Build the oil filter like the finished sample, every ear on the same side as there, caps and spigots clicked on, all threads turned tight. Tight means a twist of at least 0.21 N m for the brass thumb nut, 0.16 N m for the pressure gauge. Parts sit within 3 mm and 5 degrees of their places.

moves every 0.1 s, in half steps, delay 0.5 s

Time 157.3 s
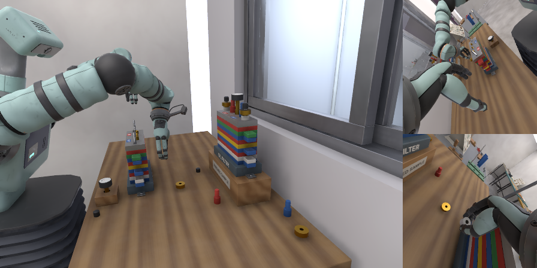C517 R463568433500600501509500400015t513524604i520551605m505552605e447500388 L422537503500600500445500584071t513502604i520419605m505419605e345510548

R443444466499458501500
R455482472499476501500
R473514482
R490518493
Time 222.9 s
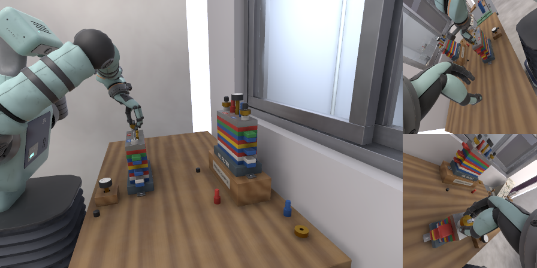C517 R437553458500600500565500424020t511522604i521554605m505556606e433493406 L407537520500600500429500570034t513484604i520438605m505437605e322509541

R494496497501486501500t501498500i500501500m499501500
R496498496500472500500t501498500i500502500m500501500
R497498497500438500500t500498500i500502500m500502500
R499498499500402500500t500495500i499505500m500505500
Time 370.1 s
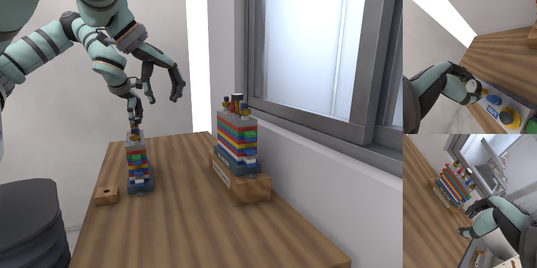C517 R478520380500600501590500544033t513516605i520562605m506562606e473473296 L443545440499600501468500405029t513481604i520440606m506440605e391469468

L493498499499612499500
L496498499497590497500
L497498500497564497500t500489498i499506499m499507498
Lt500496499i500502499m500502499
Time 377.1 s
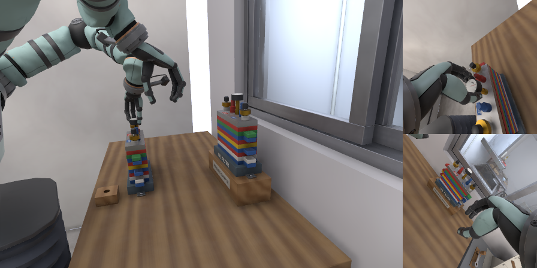C517 R478520380500600500590500544033t513516605i520562605m506562606e473473296 L443545441499600500548500412029t514481604i520440605m505440605e400473461

L494498500499614499500
L494498500499614499500
L494498500499614499500
L494498500499610499500
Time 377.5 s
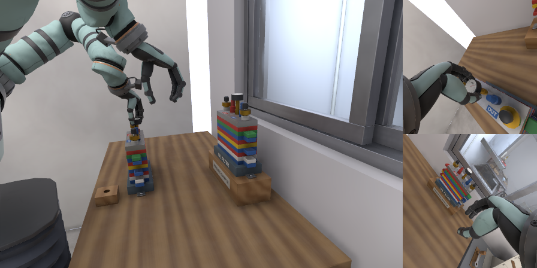C517 R478520380500600501590500544033t513516605i520562605m506562606e473473296 L444545440499600500467500406029t512481604i520440605m505439605e389469470

L496498499499588499500
L496496499497564497500t499489498i499506499m500507499
L497496500t500496500i500502500m500502500
L497496500499504499500t500501500i500499500m500499500
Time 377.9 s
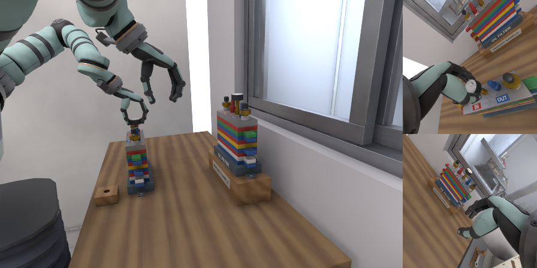C517 R478520380500600501590500544033t513516605i520562605m506562606e473473296 L443545440499600501407499463029t512481604i520440605m505439605e371475483

L497498500500486500500t500501500i500499500
L499498499500472500500t500502500i500498500m500498500
L497498497500442500500t500502500i500498500m500498500
L497498497500412500500t500505500i500494500m500495500
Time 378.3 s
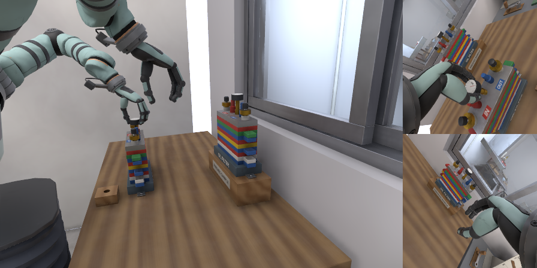C517 R478520380500600500590500544033t513516605i520562605m506562606e473473296 L443545440500600501402500520029t512482604i520440605m505439606e363479487

L499496499501400499500i499494500e571468458
L500496497501396499500i499496500
L500496497501396499500t501502500
L497496497500398500500
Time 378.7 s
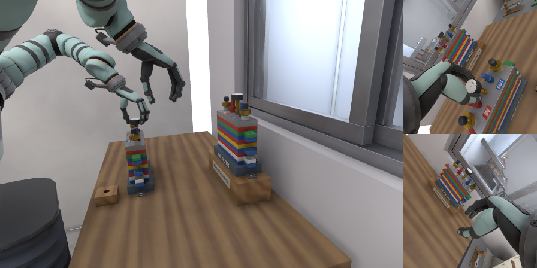C517 R478520380500600500590500544033t513516605i520562605m506562606e473473296 L443545441499600500400499504034t512484605i521438606m505437606e366477486

L496498499501398501500
L497498500501396501500
L497498500501396501500
L496498499501402501500t500497500i500503500m500504500
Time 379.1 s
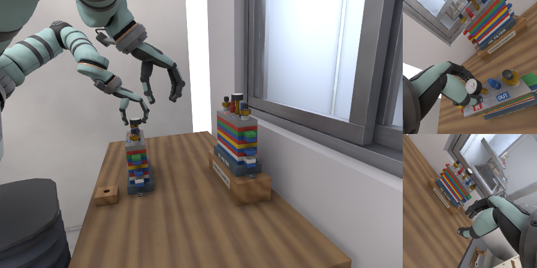C517 R478520380500600500590500544033t513516605i520562605m506562606e473473296 L443545440500600500425500434043t512488605i520432606m505432606e382471476

L496498499500430500500t500495500i500505500m500506500
L497498500501460499500t500495500i500505500
L497498500500480500500t500495500i500506500m500506500
L497496500500490500500t500496500i500506500m500506500
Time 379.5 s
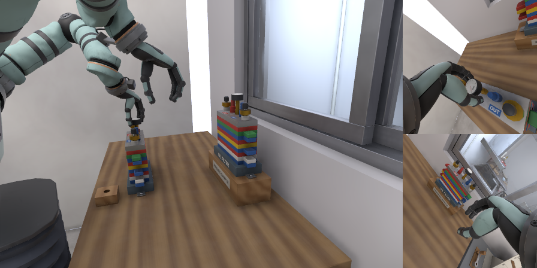C517 R478520380500600500590500544033t513516605i520562605m506562606e473473296 L443545440500600499493499400044t513489605i520432606m505432606e396471464

Lt500496500i500501500m500501500
Lt500499500i500502500m500502499
L499498499500500500500t500493499i499505499m500505498
Lt501487497i499509498m500509497
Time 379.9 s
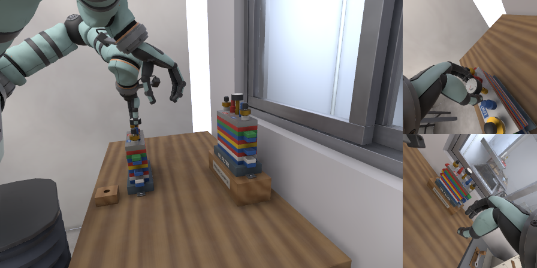C517 R478520380500600500590500544033t513516605i520562605m506562606e473473296 L443545440500600500539500408035t513485605i520437606m505437606e400473461

L497498500500502500500t502481495i499512497m499512496
L497498500500512500500t503473490i498516495m499515494
L497496500500524500500t503472490m499515494
L497496500500542500500t503471489i498517495m500516494
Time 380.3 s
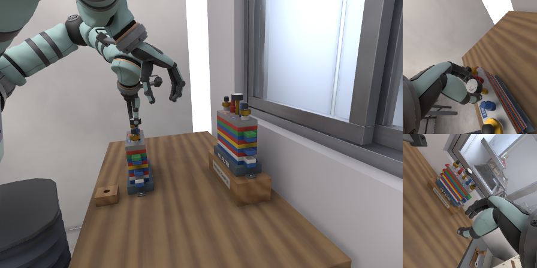C517 R478520380500600500590500544033t513516605i520562605m506562606e473473296 L443545440500600500542500409032t513483605i520438606m506438606e400473461

L497496500500556500500
L497496500500560500500
L499496499499562499500
L499496499499562499500e470500530
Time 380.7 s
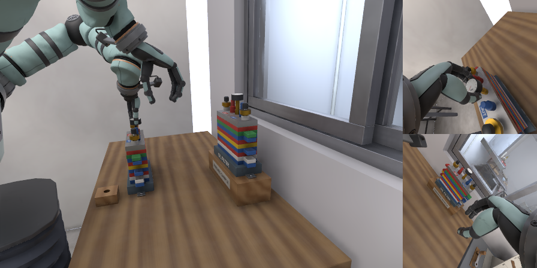C517 R478520380500600500590500544033t513516605i520562605m506562606e473473296 L443545440499600500536500407028t513481604i520440605m505441605e400472461

L499496499500562500500
L500498497500562500500
L500496497500558500500
L500496497500544500500t499472489
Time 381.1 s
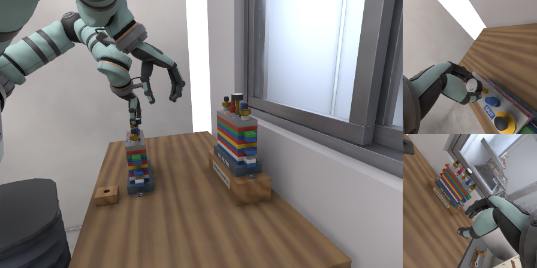C517 R478520380500600500590500544033t513516605i520562605m506562606e473473296 L443545440499600500495500400028t513480604i521440605m505441605e394469465

L500498497500496500500
Lt496471489m500514495
hold
hold
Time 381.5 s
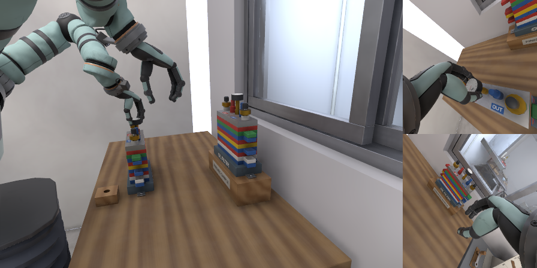C517 R477520381500600500590500544033t513516605i520562605m506562606e473473296 L443545441499600500451500413027t516480604i520440605m505441605e387469472

hold
L499496496499520499500t498471489
L500494494499542499500
L499494496499552499500
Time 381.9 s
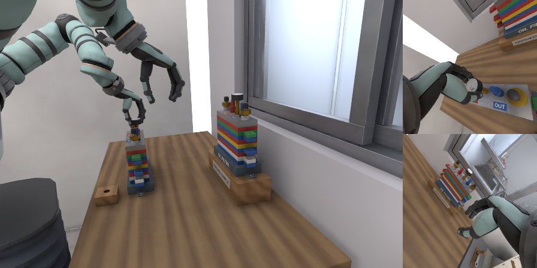C517 R478520380500600500590500544033t513516605i520562605m506562606e473473296 L443545441499600500448500415028t515481604i521440605m505441605e387469471

L499494496500554500500t497472489
L500494494500552500500
L500494494499552499500t492472489
L500494494499554499500
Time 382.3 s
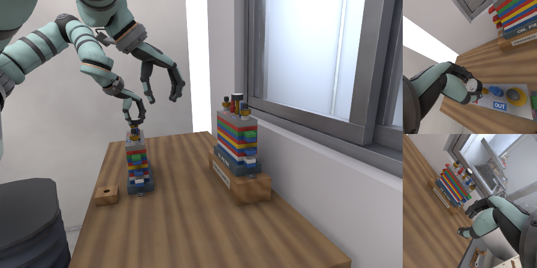C517 R478520381500600500590500544033t513516605i520562605m506562606e473473296 L443545441500600500439500420027t516481604i520440605m505441606e384470474

L497494497500550500500t489472490
L494494500500532500500t489472489i498513496m501516493
hold
Lt487474489i498512497
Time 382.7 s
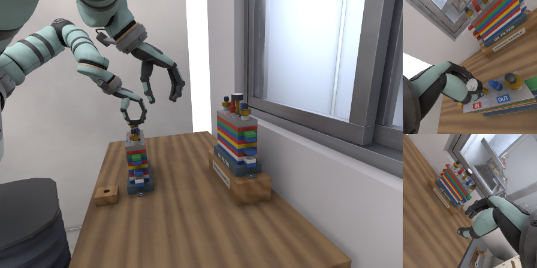C517 R478520381500600500590500544033t513516605i520562605m506562606e473473296 L443545441500600500414500449026t520480604i520440605m504442606e375473480

hold
L496498501500500500500
Lt485474489
hold
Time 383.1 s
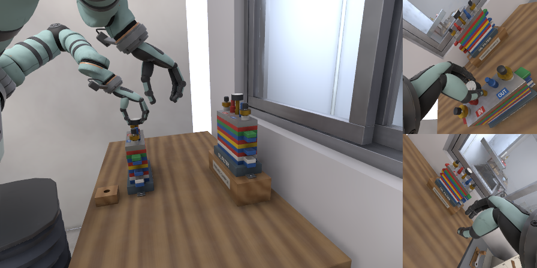C517 R478520380500600501590500544033t513516605i520562605m506562606e473473296 L444545440501600501403501475024t520478604i520443605m504441606e370475483

hold
hold
hold
L494496508t493480493i499507498m500514495
